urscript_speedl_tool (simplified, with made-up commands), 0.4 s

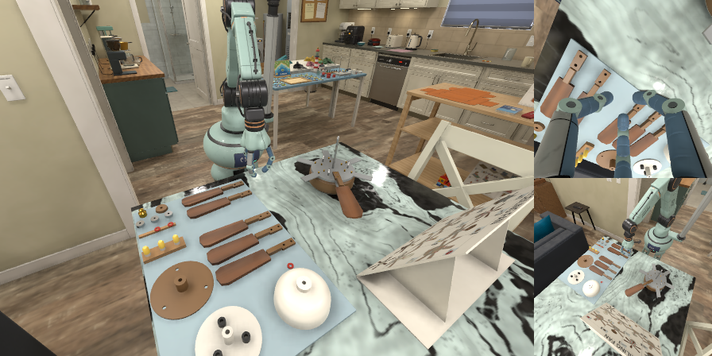R -36 439 684, 1 100 0, 64 -1 -77, 33, tips 0 -25 147, 21 12 146, -21 13 146. Base. Camera 574, 0 57 82, 100 0 0

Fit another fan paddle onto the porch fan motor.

speedl(in_tool([-0.137, -0.100, 0.112, 0.00, -0.01, 0.47]), a=5)
rq_move(195)
set_thumb([0.000, 0.000, 0.000])
set_index([0.000, 0.000, 0.000])
set_middle([0.000, 0.000, 0.000])
set_base([0.000, 0.000, 0.000])
